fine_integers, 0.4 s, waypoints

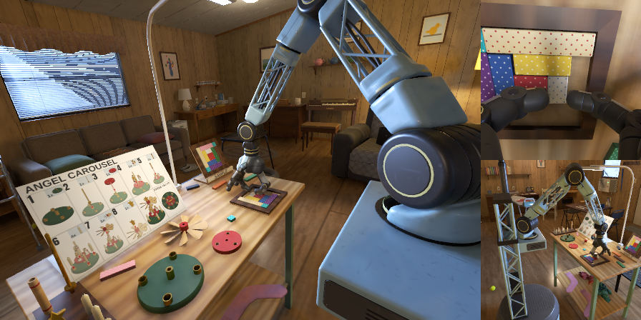R 619 -183 29, 4 0 -100, 99 10 4, 18, tips 0 -25 158, 30 106 171, 0 17 160, -30 106 171. Base. Camera 91 484 493, 62 -71 -35, -77 -64 -7
61937,-18317,2855,20963,23067,441,1840,0,-2519,15777,3035,10642,17068,0,1651,16004,-3034,10573,17074,0,0,0

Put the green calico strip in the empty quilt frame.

65926,-22220,7264,21069,22012,802,4218,0,-3458,15827,3034,12313,15846,0,3057,16004,-3034,12162,15929,-2,0,-1
